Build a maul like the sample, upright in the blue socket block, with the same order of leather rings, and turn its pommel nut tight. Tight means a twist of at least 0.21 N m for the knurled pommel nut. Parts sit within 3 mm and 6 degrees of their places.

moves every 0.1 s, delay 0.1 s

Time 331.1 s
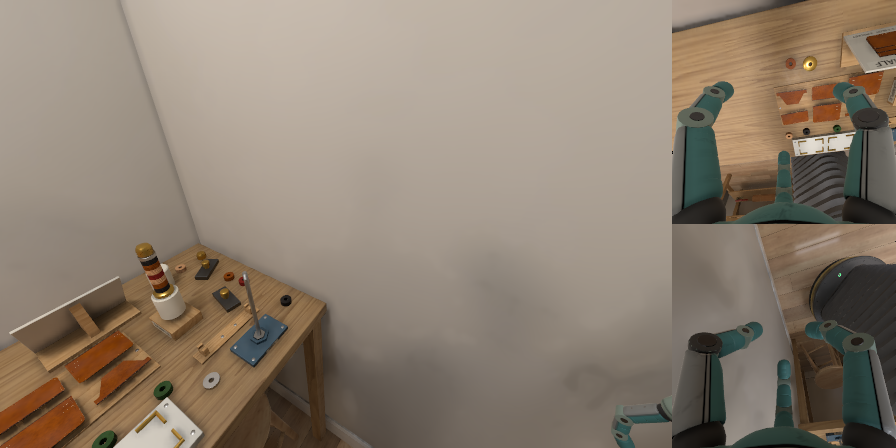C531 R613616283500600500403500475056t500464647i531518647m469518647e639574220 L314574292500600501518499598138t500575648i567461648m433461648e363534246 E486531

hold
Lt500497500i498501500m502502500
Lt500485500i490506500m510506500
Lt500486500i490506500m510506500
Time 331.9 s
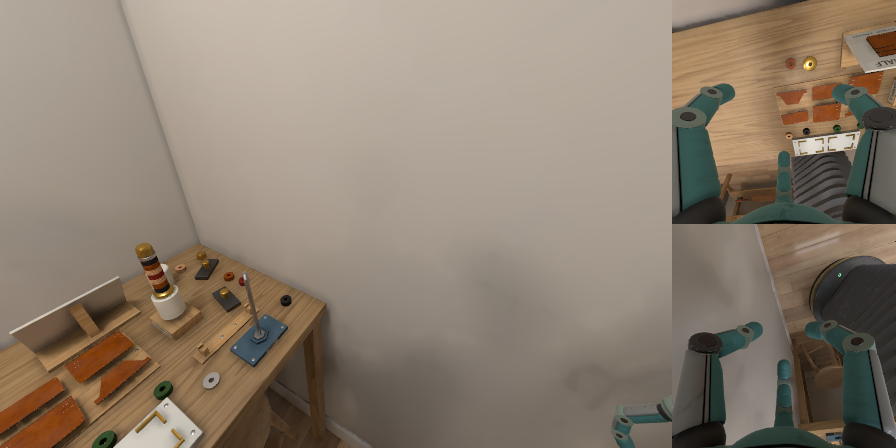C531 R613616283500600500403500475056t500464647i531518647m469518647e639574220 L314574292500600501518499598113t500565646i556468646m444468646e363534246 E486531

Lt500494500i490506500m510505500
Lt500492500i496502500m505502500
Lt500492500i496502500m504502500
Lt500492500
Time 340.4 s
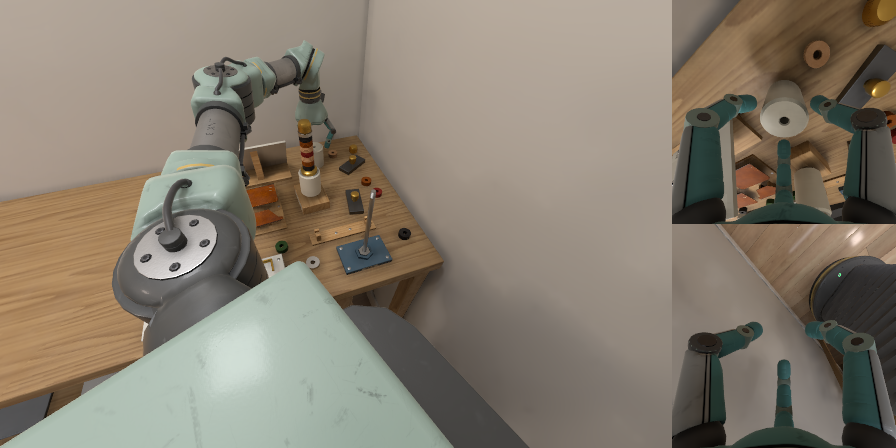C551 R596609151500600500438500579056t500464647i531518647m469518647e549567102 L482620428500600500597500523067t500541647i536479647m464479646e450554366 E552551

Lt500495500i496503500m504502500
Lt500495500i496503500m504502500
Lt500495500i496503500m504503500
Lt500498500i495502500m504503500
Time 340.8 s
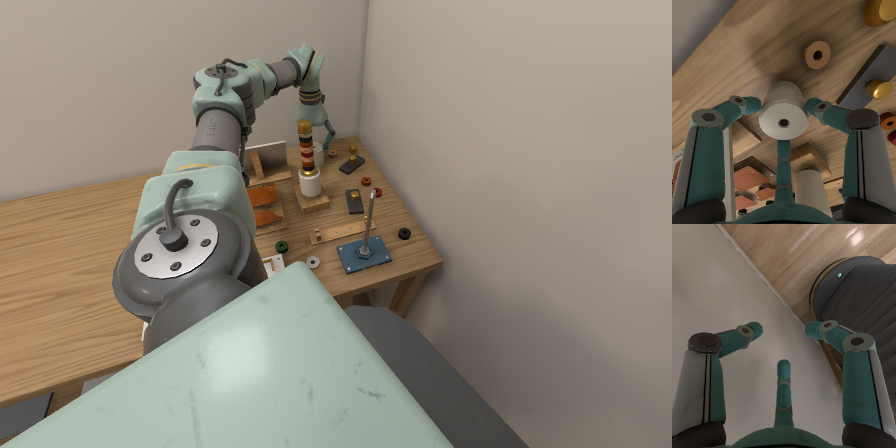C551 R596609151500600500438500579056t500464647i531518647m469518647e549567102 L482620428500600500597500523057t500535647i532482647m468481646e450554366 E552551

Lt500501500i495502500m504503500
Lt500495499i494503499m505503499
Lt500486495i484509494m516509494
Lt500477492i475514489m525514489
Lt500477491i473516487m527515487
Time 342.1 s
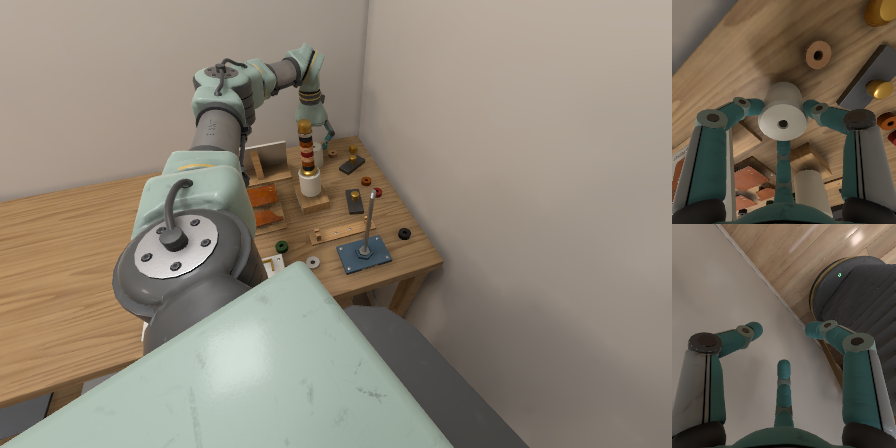C551 R596609151500600500438500579056t500464647i531518647m469518647e549567101 L482620428500600500597500523051t500532646i529483646m470482646e450554366 E552551

L507472489
L512456481
L516446475
L520441470
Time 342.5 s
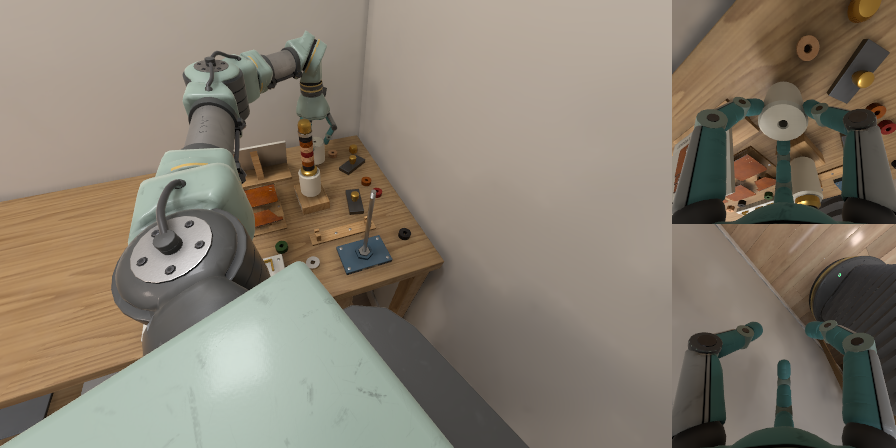C551 R596609151500600500438500579056t500464647i531518647m469518647e549567101 L485610424500600500597500523051t500532646i529483646m470482646e446549364 E552551

L523440467
L525442465
L525444463
L526446462
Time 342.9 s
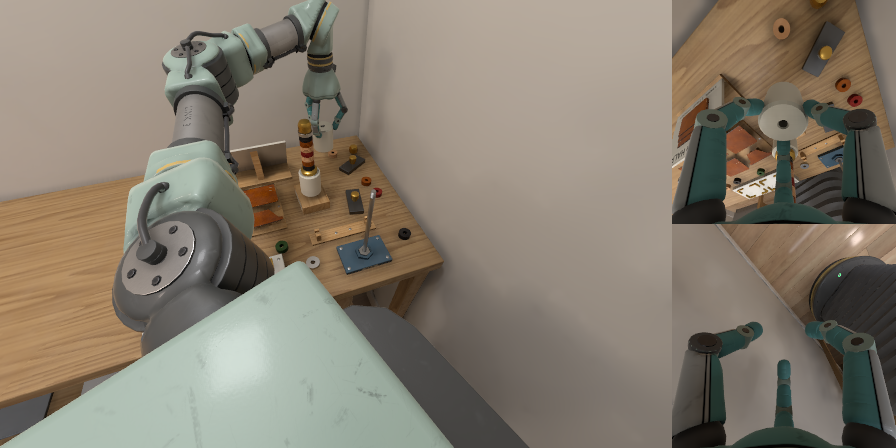C551 R596609151500600500438500579056t500464647i531518647m469518647e549567102 L493591413500600500597500523051t500532646i529483646m470482646e444543364 E552551

L527447460
L528449459
L529450458
L530452457
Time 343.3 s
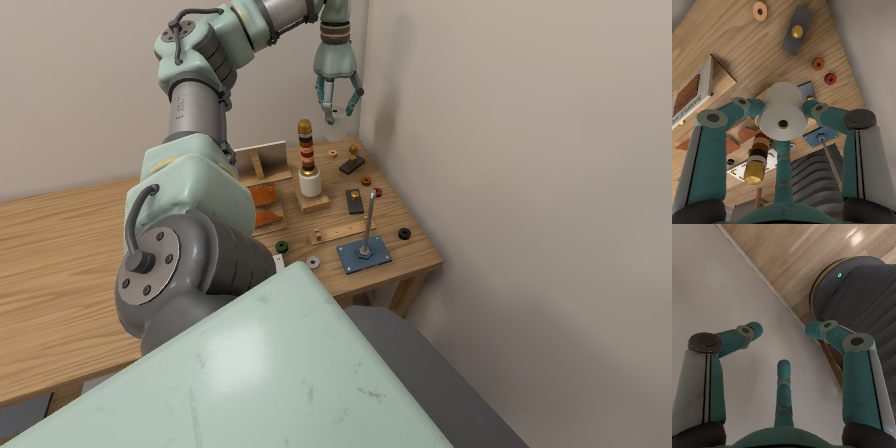C551 R596609151500600500438500579056t500464647i531518647m469518647e549567102 L502575401500600500597500523051t500532646i529483646m470482646e446536363 E552551

L531453456
L532455455
L533458453e523470497
L534462451t500479492i474516487m525517488e524471496
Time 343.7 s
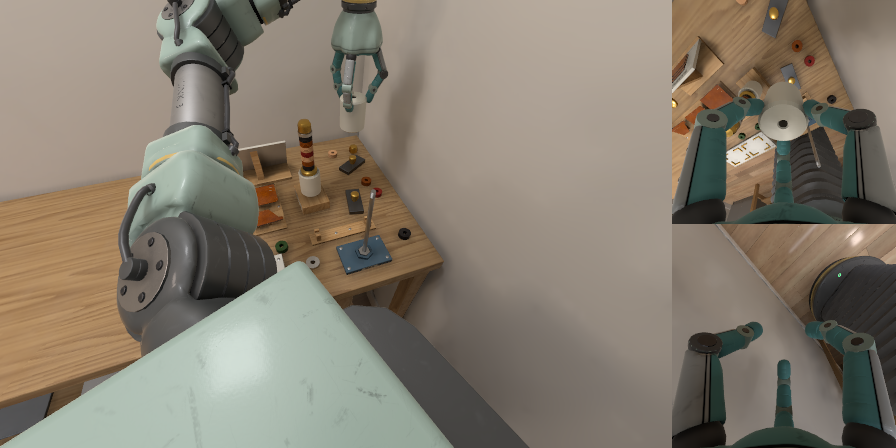C551 R596609151500600500438500579056t500464647i531518647m469518647e549567102 L512561387500600500597500523051t500532646i529483646m470482646e452528363 E552551

L534466450
L532475453
L529484458
L522495467
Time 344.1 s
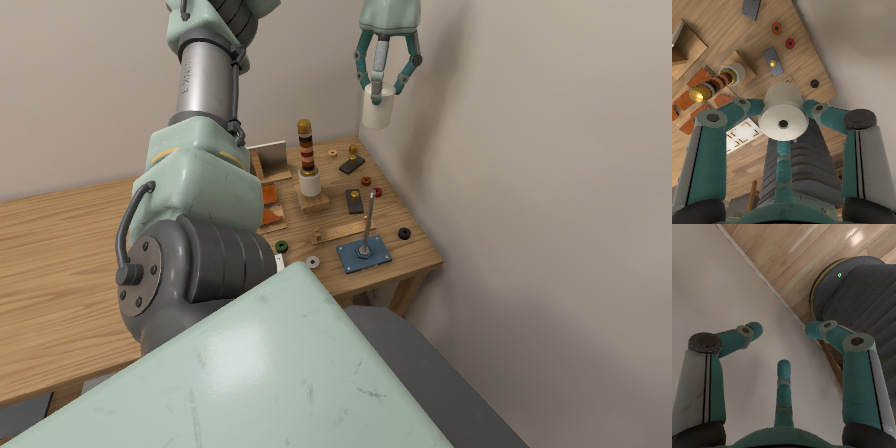C551 R596609151500600500438500579056t500464647i531518647m469518647e549567102 L523552371500600500597500523051t500532646i529484646m470483646e460521362 E552551

L515502477
L507504487
hold
hold
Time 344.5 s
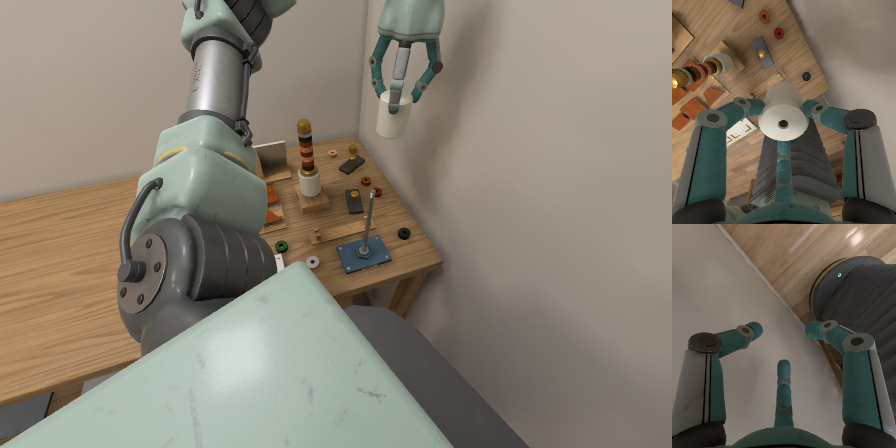C551 R596609151500600500438500579056t500464647i531518647m469518647e549567102 L527553365500600500597500523051t500532646i529484646m470483646e463521362 E552551

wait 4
L499499500
hold
hold
B499501504
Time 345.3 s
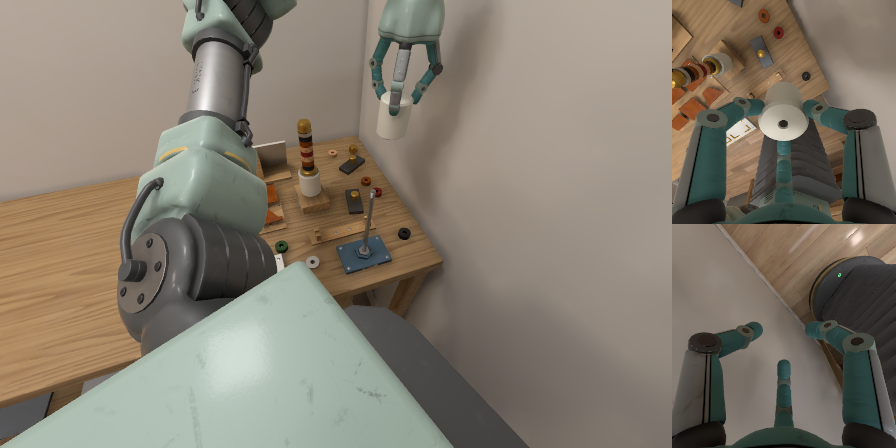C551 R596609151500600500438500579056t500464647i531518647m469518647e549567102 L527553366500600500597500523051t500532646i529484646m470483646e463522362 E552551

B494504515
B487508531
B480512546
B475515559
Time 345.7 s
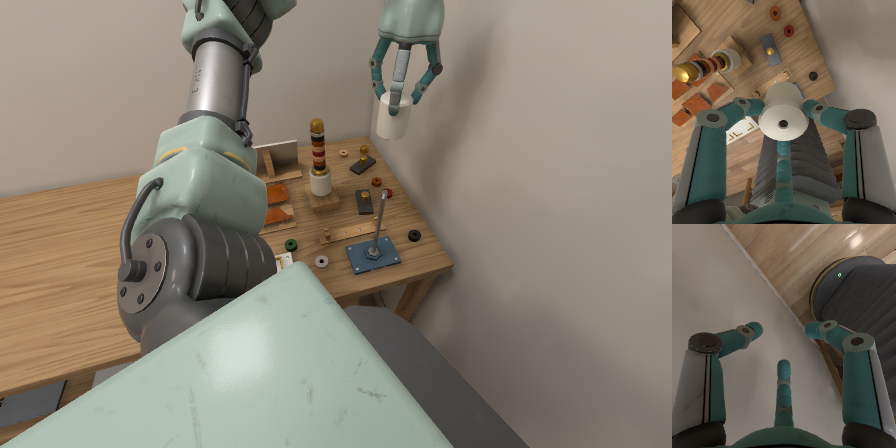C551 R595609151500600500438500579056t500464647i531518647m469518647e546567102 L527553365499600500597501523051t500532646i529484646m470483646e460522362 E552551

B470517569
B468518575
B468518576
B470517573
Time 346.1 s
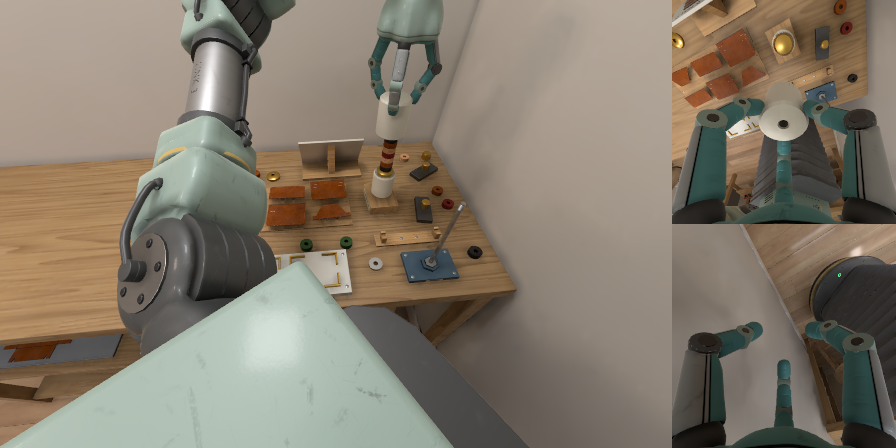C551 R596608150500600500438500579056t500464647i531518647m469518647e549567101 L527553365500600500597500523051t500532646i529484646m470483646e463522362 E552551

B472516565
B477513554
B483510540
B491506524
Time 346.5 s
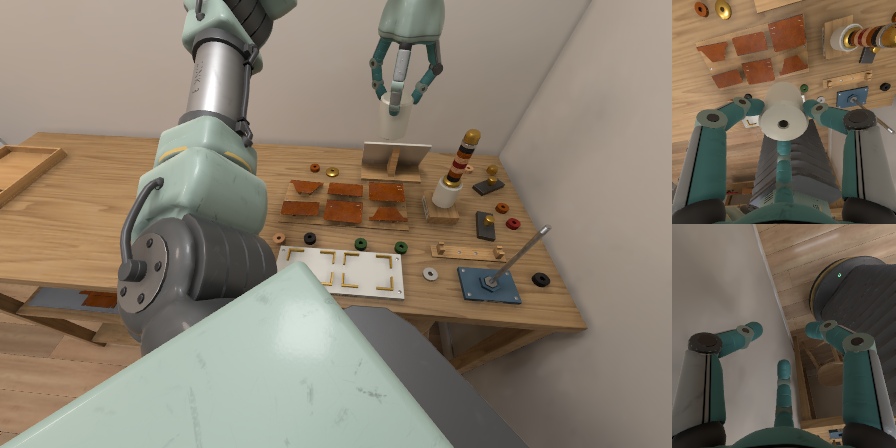C551 R597608151500600500438501579056t500464647i531518647m469518647e550567102 L528553366500600500597500523051t500532646i529484646m470483646e464522362 E552551

hold
hold
hold
hold
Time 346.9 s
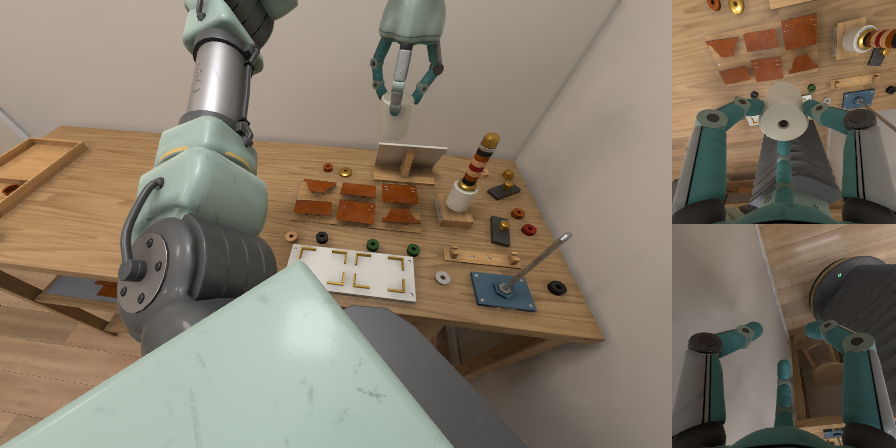C551 R596609151500600500438500579056t500464647i531518647m469518647e549567102 L528553366500600500597500523051t500532646i529484646m470483646e463522362 E552551

hold
hold
hold
hold
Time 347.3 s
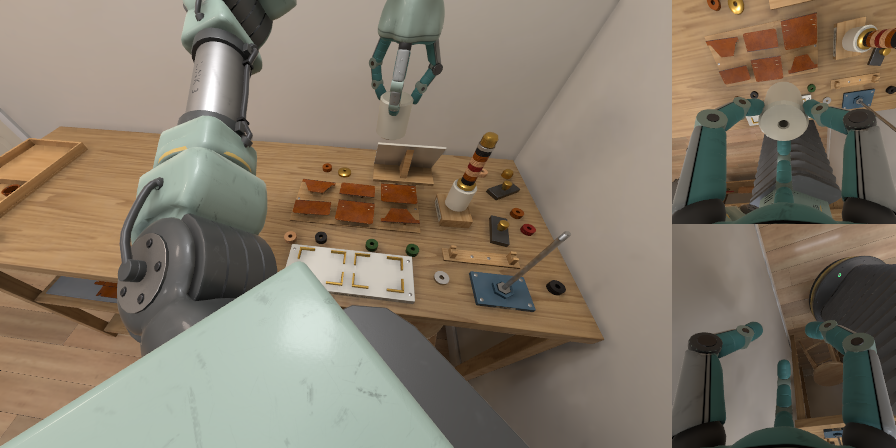C551 R596609151500600500438500579056t500464647i531518647m469518647e549567102 L527553366500600500597500523051t500532646i529484646m470483646e463522363 E552551

hold
Li475517487
hold
hold
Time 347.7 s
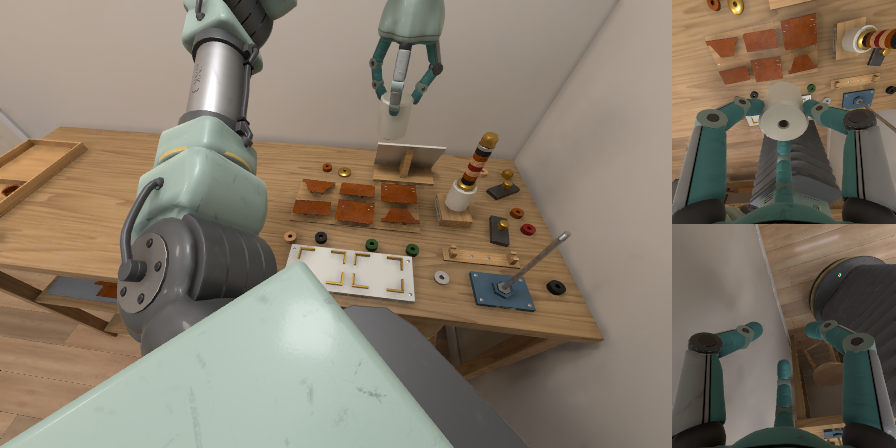C551 R596609151500600500438500579056t500464647i531518647m469518647e549567102 L527553366500600500597500523051t500533646i529484646m470483646e463522362 E552551

L506492492
L515486483
L529482471
L538481462
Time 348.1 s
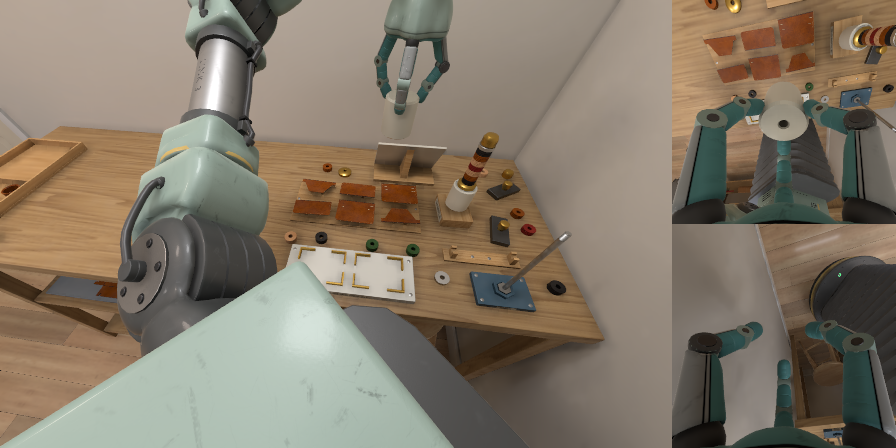C551 R596608151500600500438500579056t500464647i531518647m469518647e549567102 L532550362500600500597500523051t500533646i529484646m470483646e467519362 E552551

L543484456
L545487454
L545491454e550488488
L545494454
